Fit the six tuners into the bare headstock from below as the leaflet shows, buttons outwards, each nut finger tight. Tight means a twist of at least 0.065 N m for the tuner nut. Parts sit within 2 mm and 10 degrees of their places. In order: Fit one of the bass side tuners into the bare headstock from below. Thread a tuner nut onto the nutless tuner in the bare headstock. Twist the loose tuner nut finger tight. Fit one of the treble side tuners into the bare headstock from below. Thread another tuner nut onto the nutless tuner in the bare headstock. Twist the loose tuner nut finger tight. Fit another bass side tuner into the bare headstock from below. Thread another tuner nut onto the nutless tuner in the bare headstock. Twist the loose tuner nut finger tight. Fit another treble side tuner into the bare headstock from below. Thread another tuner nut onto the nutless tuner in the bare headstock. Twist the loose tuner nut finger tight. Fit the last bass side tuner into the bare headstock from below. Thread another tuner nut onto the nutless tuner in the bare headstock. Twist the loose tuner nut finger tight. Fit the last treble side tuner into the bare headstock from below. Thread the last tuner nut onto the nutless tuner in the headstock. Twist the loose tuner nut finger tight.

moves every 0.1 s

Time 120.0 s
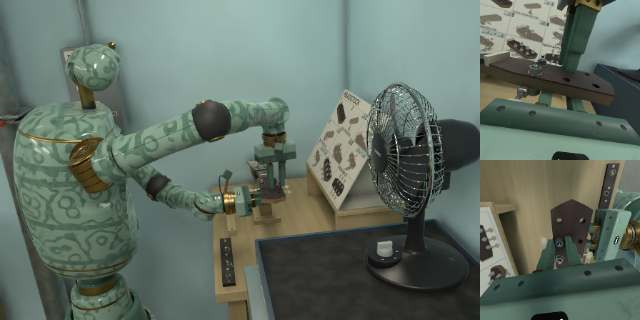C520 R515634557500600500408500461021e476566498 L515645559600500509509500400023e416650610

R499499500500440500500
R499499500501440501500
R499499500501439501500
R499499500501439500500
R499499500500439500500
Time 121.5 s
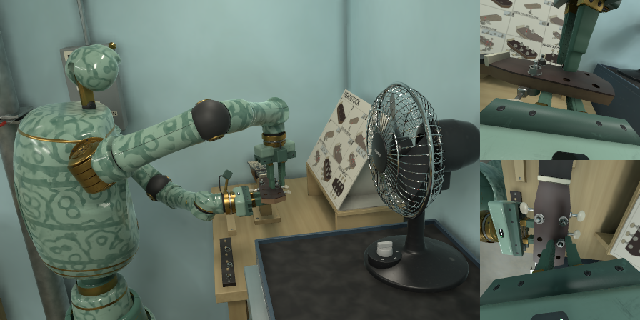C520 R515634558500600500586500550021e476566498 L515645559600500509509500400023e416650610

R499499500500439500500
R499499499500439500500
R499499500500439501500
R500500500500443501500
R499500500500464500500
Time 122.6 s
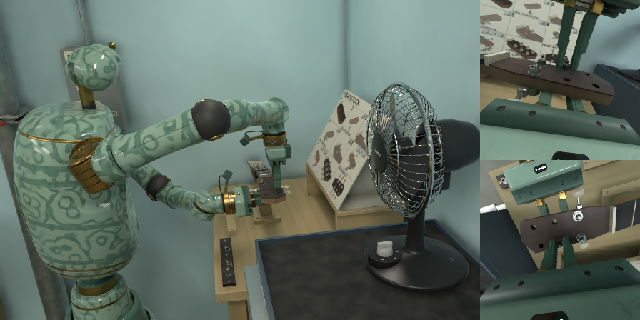C520 R515634557500600500497500600012e476566498 L515645559600500509509500400023e416650610

R499500500500548500500
R499500500500560499500
R500500500499562499500
R499500500499562500500
R499500500500562500500
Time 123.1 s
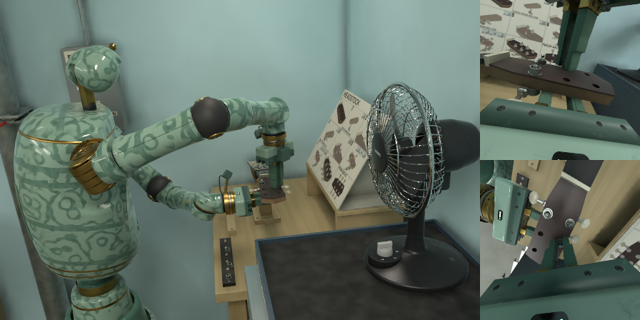C520 R515634558500600500582500557012e475565499 L515645559600500509509500400023e416651610

R499500499500562499500
R499500499499562499500
R498500499499563500500
R498500499499563500500
R498500499499562500500
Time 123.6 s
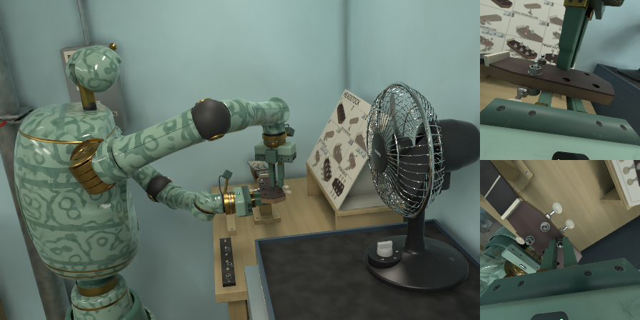C520 R515634558500600500592500462012e475566498 L515645559600500509509500400023e416651610

R498500499499563500500
R498500500500563500500
R497500500500562500500
R497500500499562500500
R497500500499562500500e500499501
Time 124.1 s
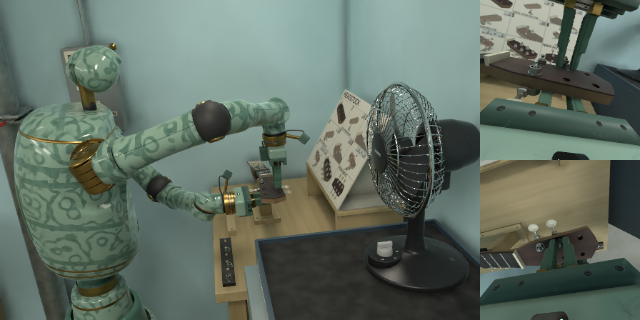C520 R515634557500600500494500400012e476567498 L515645559600500509509500400023e416651610

R497500500499562500500
R497500501500562500500
R498500501500562501500
R498500501500563501500
R498500501500562500500e500498502
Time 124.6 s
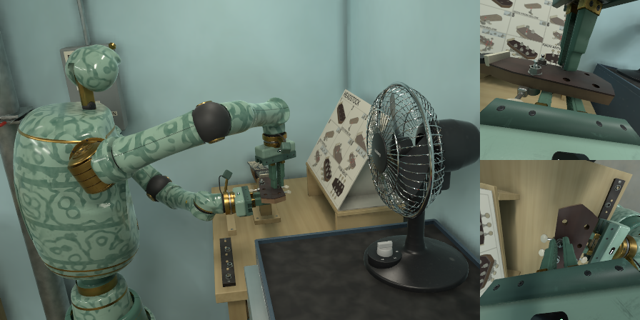C520 R515635557500600500408500462012e476567498 L515645559600500509509500400023e416651610

R498500501499558500500
R498500501500538500500
hold
hold
hold
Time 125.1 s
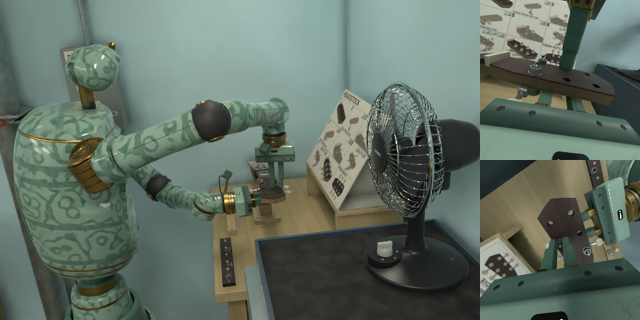C520 R515635557500600500401500516012e476566498 L515645559600500509509500400023e416650610

R499500501500500500510
R499500501500500500509
hold
hold
R499499500500487501500
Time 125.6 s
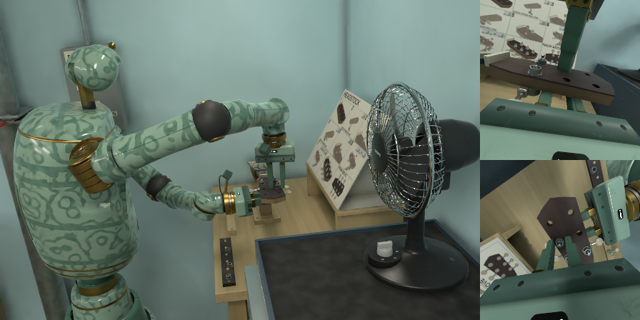C520 R515635557500600500401500515021e476566498 L515645559600500509509500400023e416650610

R499499500500465501500
R499499500500448500500
R499499500501443500500
R499499500501442500500
R499499500500442500500
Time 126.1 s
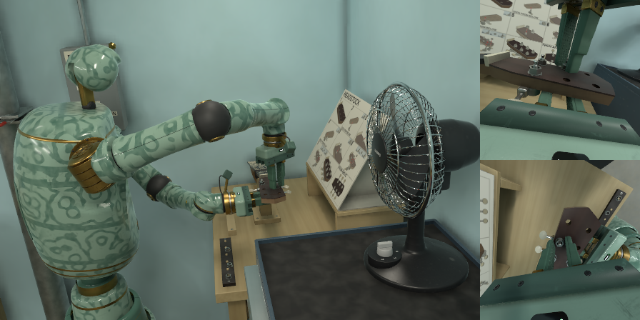C520 R515635558500600500429500430021e476566498 L515645559600500509509500400023e416650610

R499499499500442500500
R499499500500441500500
R499499500501441501500
R499499500501441501500
R499499499501442500500
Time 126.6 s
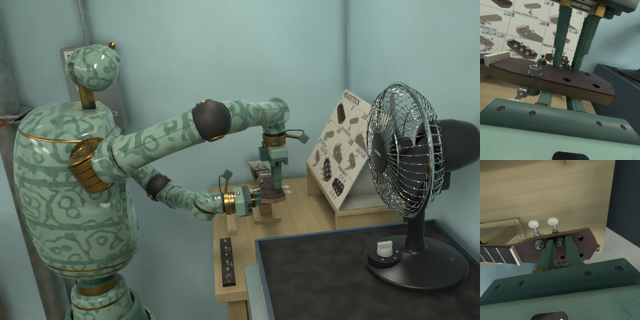C520 R515635558499600500526500403021e476566498 L515645559600500509509500400023e416650610

R499499499501442500500
R499499500500442500500
R500500500500442500500
R500499500500442500500
R499499500501442501500
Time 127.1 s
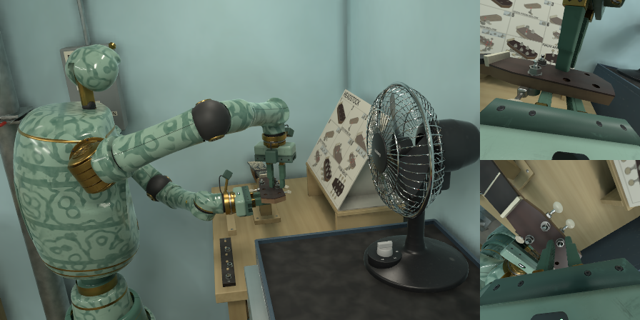C520 R515635557500600500596500473021e476566498 L515645559600500509509500400023e416650610

R499499500501441501500
R499500500501441500500
R499499500500442500500
R499499500500442500500
R499499500500454500500
